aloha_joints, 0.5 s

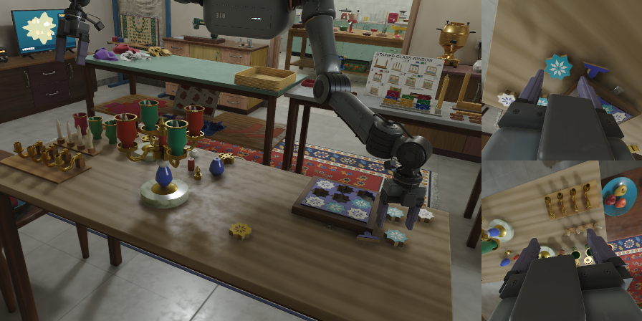R joints 109 92 -102 121 -82 -7 130, 405 -472 357, 31 -3 -95, -19 -98 -3, 94. L joints 29 17 35 52 34 -83 -55, 462 602 51, 0 0 -100, 28 -96 0, 68. Torso joints 515. Base. Camera 1406 461 605, -86 -28 -42, -33 94 6
[0.499, 0.291, 0.610, 0.900, 0.585, -1.453, -0.959, 0.73, 1.899, 1.599, -1.774, 2.119, -1.425, -0.127, 2.274, 1.00, 0.515, 0.000, 0.000, 0.000]

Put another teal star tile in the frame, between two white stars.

[0.556, 0.325, 0.631, 0.774, 0.528, -1.375, -0.941, 0.73, 1.899, 1.599, -1.774, 2.118, -1.425, -0.127, 2.275, 1.00, 0.515, 0.000, 0.000, 0.000]
